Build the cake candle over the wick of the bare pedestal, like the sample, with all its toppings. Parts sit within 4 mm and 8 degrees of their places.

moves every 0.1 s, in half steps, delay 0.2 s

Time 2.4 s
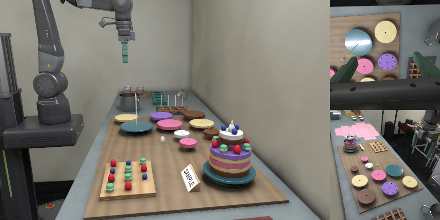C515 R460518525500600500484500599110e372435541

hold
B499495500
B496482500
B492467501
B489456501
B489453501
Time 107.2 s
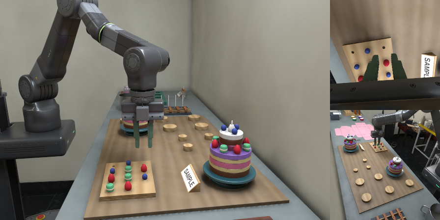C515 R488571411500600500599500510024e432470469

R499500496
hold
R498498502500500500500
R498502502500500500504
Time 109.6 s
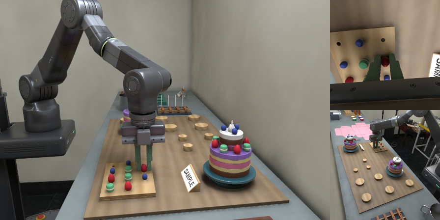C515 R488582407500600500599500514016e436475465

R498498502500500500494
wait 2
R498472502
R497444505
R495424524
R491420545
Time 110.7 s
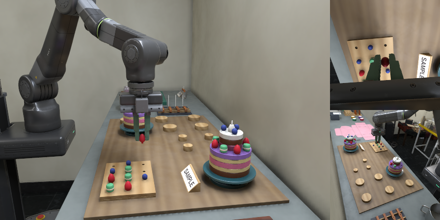C515 R486560423500600499599500514016e426460478

R481464596
R481466596
R481466596
R483468596
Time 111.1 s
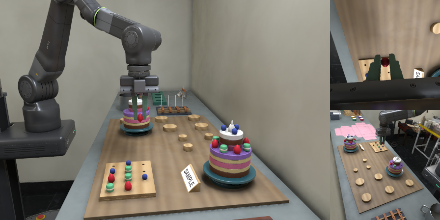C515 R483553441500600499599500514016e418451491

R483468596
R483466596
R481466596
R481468596
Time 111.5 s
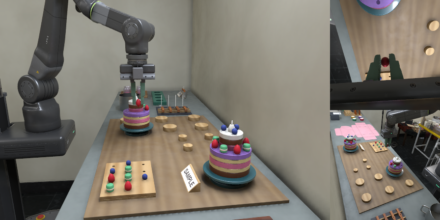C515 R479546462500600499599500514016e408444502

R483468596
R483468596
R482476598
R483490596
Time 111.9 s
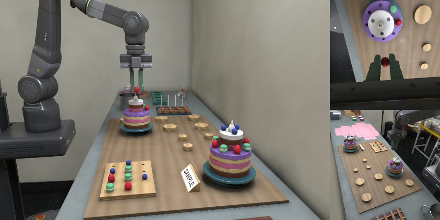C515 R475539486500600499599500514016e397440511

R483522584
R487550567
R494554540
R497546516
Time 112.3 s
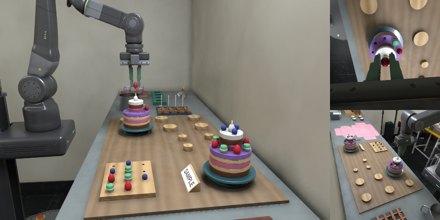C515 R472544502500600499599501514016e394439516

R497526504
hold
hold
R500516498
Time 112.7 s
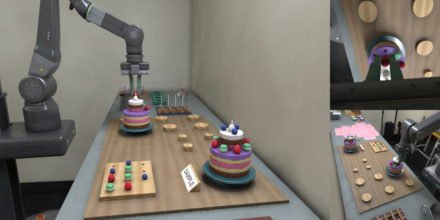C515 R472550504500600500599500514016e397439516

R500534498
R498540500
R498538500
R498530500
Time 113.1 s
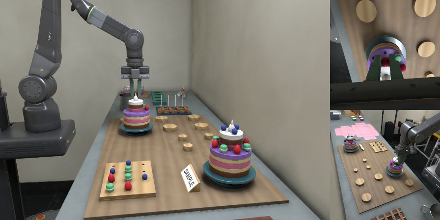C515 R472556504499600500599501514016e400440517

R498520500
R498516502
R498514502
R500508500
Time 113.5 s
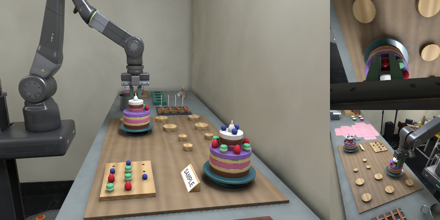C515 R472562504500600500599500514016e404442517

hold
hold
R498500500
R498500500500500498510
R498500500500500500507
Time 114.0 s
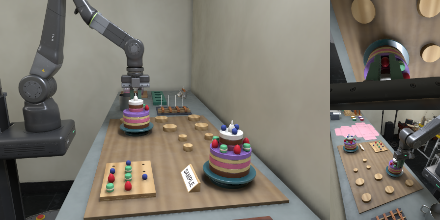C515 R472563504500600500599500514016e405442517

R498500500500500500500
hold
hold
hold
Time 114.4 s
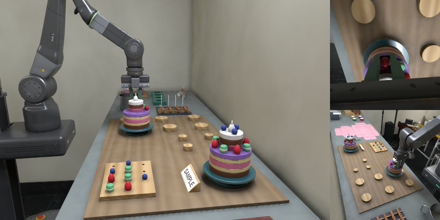C515 R472563504500600500599500514023e405442517

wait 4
R500500500
hold
hold
hold
R498472500
R498442500
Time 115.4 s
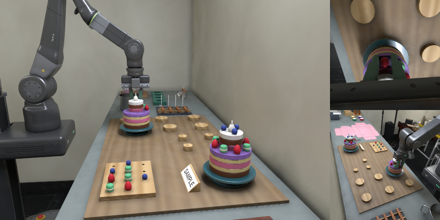C515 R472563504500600500599500514023e405442517

R496418497
R498408489500498500500
R499412465500492500500
R502430439500486500500
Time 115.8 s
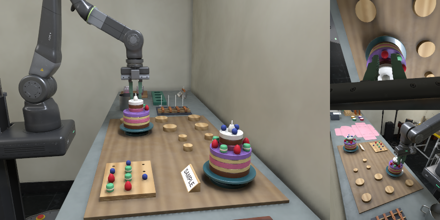C515 R472549503500600500599500514023e395439516

R504468417500480502500
R505506405500478502500
R506530401500478500500
R505538403498478500500
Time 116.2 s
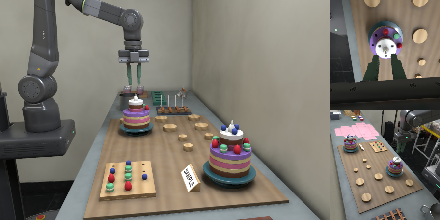C515 R473539486500600500596500528023e395439511

R505540405498478500500
R503540405498478500500
R503540405498478500500
R505540405500478500500
